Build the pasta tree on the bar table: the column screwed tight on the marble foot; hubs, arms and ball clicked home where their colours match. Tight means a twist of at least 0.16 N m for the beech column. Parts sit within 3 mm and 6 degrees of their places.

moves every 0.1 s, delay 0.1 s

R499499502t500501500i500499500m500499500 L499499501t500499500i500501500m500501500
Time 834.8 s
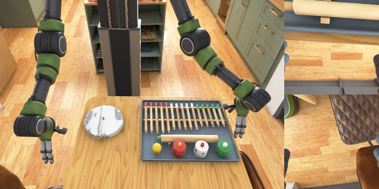C544 R406704382500600500497500400126t500425646i512574647m488574647e408617445 L611704414500600500504500600126t500575645i512426647m488426647e558623462

R501497498498498497500t500509500i500491500m500491500 L499496499498501499500t500491500i500509500m500509500
R503494492496494494500t500512500i500488500m500488500 L500493497494503498500t500488500i500512500m500512500
R508487481493486488500t500511499i500489499m500489499 L497484493488505495500t500489500i500511500m500511500
R515479471489476482500t500510499i500490499m500490499 L494474490481508492500t500489500i500511500m500511500
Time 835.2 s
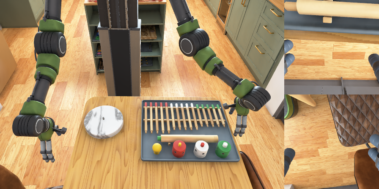C544 R407703380504600498500498400111t500435646i512563647m488563647e408617446 L611703413501600497505503600112t500565646i512436647m488436647e557624463

R523472465486466479500t500511500i500489500m500489500 L484461488474507490500t500489500i500511500m500511500
R531469466484458479500t500512500i500488500m500488500 L472452488469503489500t500489500i500511500m500511500
R540469471485452483500t500512500i500488500m500488500 L457447488465496493500t500489500i500511500m500511500
R547472478485449488500t500512500i500488500m500488500 L445448487463488499500t500489500i500511500m500511500
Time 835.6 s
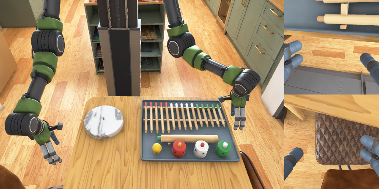C544 R415694368529595489535479409084t500449645i512550647m488550647e408614442 L606691408511594468513531594086t500552646i512449647m488449647e546635476

R554475484486447492500t500512500i500488500m500488500 L435454487464481508500t500489500i500511500m500511500
R558479490486447495500t500512500i500488500m500488500 L428461488466477517500t500489500i500511500m500511500
R560483493486446496500t500512500i500489500m500489500 L424467489469476525500t500489500i500512500m500512500
R561486495485447497500t500509498i500493499m500493499 L421471491472476531500t500488500i500512500m500512500
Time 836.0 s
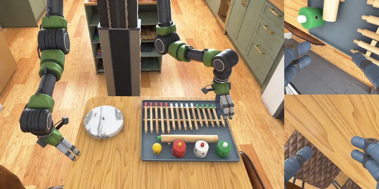C544 R433687362543590496577462449055t500463646i512536647m488536647e415611440 L585675403514576436490565575059t500539646i512462647m488462647e532643492

R561488497484447498500t500503500i500497500m500497500 L420474492477477537500t500488500i500512500m500512500
R560490498482447499500t500507499i500494499m500494499 L419475493481478542500t500487500i500513500m500513500
R559492499481447500500t500516496i500487497m500487497 L419475494487480547500t500487500i500513500m500513500
R559493499481448501500t500504500i500497500m500497500 L419476494492481550500t500488500i500513500m500513500
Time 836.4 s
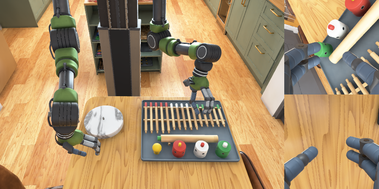C544 R454683361543590507589456509039t500472645i512528646m488528646e425612442 L559666399506561421445568549029t500523646i512477647m488477647e523644505

R559494500480448503500t500494501i500504501m500504501 L421477495498483552500t500494498i500505499m500505499
R559495501479449505500t500490503 L424478496503486552500t500484493i500513495m500513495
R559495503478449507500i500504501m500504501 L434480498505490545500t500494498i500505498m500505498
R559495504477450508500 L449483500506494536500t500490496i500509497m500509497
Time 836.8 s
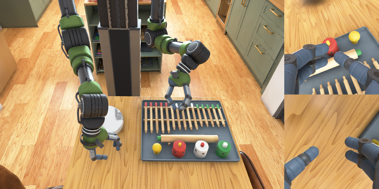C544 R473681360534593510567468567041t500471645i512529646m488529646e434614446 L533659398488558419409527533002t500509642i512490645m488490645e519644511

R557495504476452509500 L467489501504497523500t500507503i500496502m500496502
R555494504476455509500 L483495502503499513500t500500501i500501500m500501500
R547494504478463508500 Lt500507504i500495503m500495503
R536495504483472506500 L497499501i500497502m500497502
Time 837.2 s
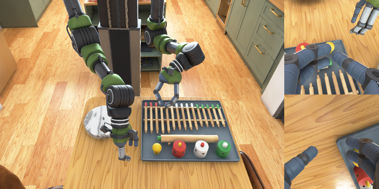C544 R492680361520598500523495597043t500470646i512530647m488530647e442617453 L522655398477558422404501529001t500509644i512491645m488491645e518644513

R522496502489483503500
R511498501494491501500 Lt500501500
hold
R500499502
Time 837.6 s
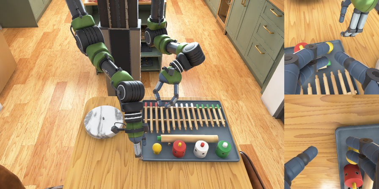C544 R500679361517598491502509600043t500470646i512530647m488530647e445618457 L522655398476558422404500529008t500513646i512488647m488488647e518644513

hold
hold
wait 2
R498499502 L498499502
hold
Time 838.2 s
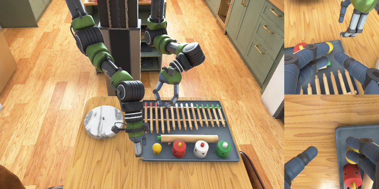C544 R500679361517598491502509600043t500470646i512530647m488530647e445619457 L522655398476558422404500530007t500513645i512488647m488488647e518644513

R498498502
hold
hold
hold
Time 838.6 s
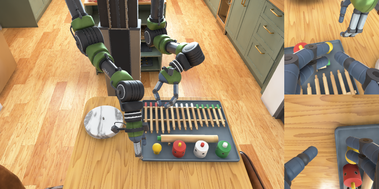C544 R500679361517598491502509600043t500470646i512530647m488530647e444619457 L522655398476558422404500530007t500513645i512488647m488488647e518644513

B499501500
B496507500
B490518500
B483530501
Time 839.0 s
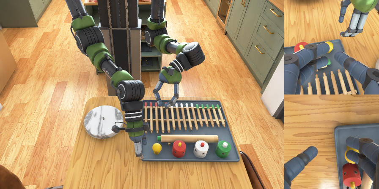C544 R501679362518598491502509600043t500470646i512530647m488530647e445619458 L523655398476558422404500530007t500513645i512488647m488488647e519644514

B477540501
B472548501
B468554501
B467557501
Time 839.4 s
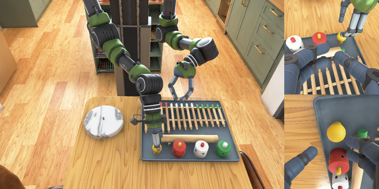C544 R520679372517598491502509600043t500470646i512530647m488530647e461620467 L542655409476558422404500529007t500513645i512488647m488488647e535644522

B468555501
B471551501
L496499499 B474545501
B479537501
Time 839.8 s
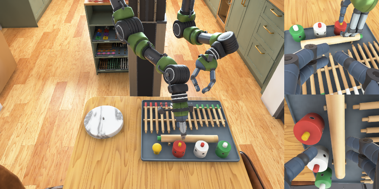C544 R544678385517598491502509600043t500470646i512530647m488530647e485619479 L566655421476557422404500529007t500513645i512488647m488488647e558644535

B485526501
B492513500
hold
hold
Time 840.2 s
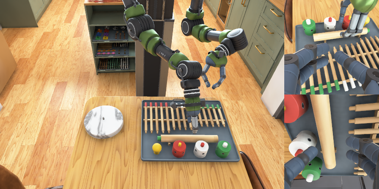C544 R554678390517598491502509600043t500470646i512530647m488530647e497619485 L576655427476557422404499529007t500513645i512488647m488488647e570644541

R496500500
hold
hold
hold
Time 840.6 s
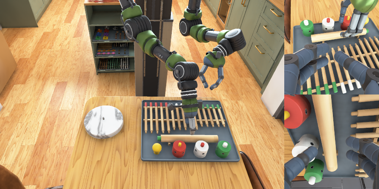C544 R551679389518598491502509600043t500470646i512530647m488530647e496619485 L573655425476558422404500529007t500513645i512488647m488488647e570644541

hold
hold
hold
hold
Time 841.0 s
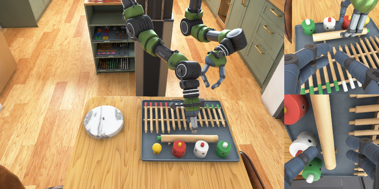C544 R553679390517598491501509600043t500470646i512530647m488530647e497619485 L575655426476558422404500529007t500513645i512488647m488488647e570644541

hold
hold
R499500501
R497504498
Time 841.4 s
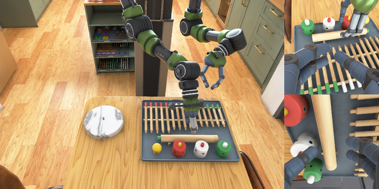C544 R552679389517598491502509600043t500470646i512530647m488530647e496619485 L574655426476558422404500529007t500513645i512488647m488488647e570644541

R495511494
R493520491
R494528491
R496531494
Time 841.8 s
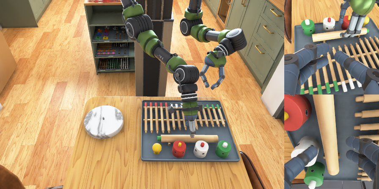C544 R551683387517598491501509600043t500470646i512530647m488530647e497618483 L574655426476558422404500529007t500513645i512488647m488488647e570644541

R499529497
R500522499
R500514501t500505500i500496500m500496500
R500507501t500506500i500495500m500495500
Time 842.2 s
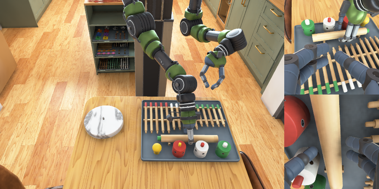C544 R551693385517598491501509600043t500470646i512530647m488530647e499613479 L574655426476558422404500529007t500513645i512488647m488488647e570644541

Rt500506500i500495500m500495500
R499501501t500506500i500495500m500495500
Rt500501500i500495500m500495500
Ri500495500m500495500
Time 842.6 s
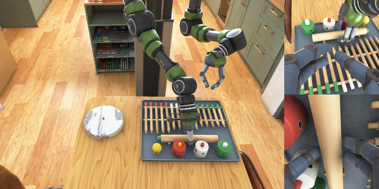C544 R551694385517598491502509600030t500476646i512523647m488523647e499611478 L574655426476558422404500529007t500513645i512488647m488488647e570644541

Rt500502499i500499500m500499500
R499499502t500514495i500492497m500492497
Rt500526489i500484494m500484494
Rt500533484i500477491m500477491
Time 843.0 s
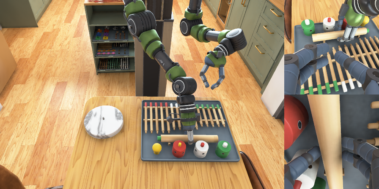C544 R551694385517598491502509600027t500477645i512521646m488521646e500611477 L574655426476558422404500529007t500513645i512488647m488488647e570644541

R499498502t500531485m500477491
R499495502i500477491
R499491502
R498482502
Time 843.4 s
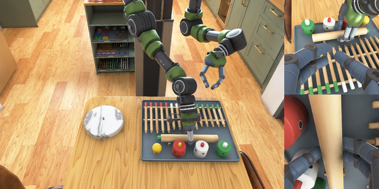C544 R551694385517598491501509600025t500479644i512521646m488521646e500611478 L574655426476558422404500529007t500513645i512488647m488488647e570644541

R497473501501502499500
R492467502504507495500
R486465504508513489500
R478469507514522481500
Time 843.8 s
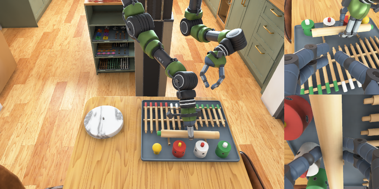C544 R550686385520598492506507600025t500479644i512521646m488521646e498615480 L574655426476558422404500529007t500513645i512488647m488488647e570644541

R471474509519530475500
R465480511523535471500
R462483512525537469500
R459485513527538467500
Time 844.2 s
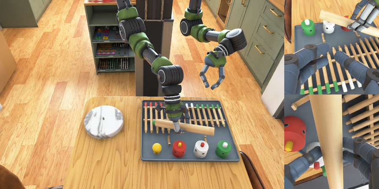C544 R542678388545589501536481591025t500479644i512521646m488521646e489621483 L574655426476558422404500529007t500513645i512488647m488488647e570644541

R457485513528538467500t500529487i500476490m500476490
R455487513528538467500
R454488513528537467500
R453489513529537467500
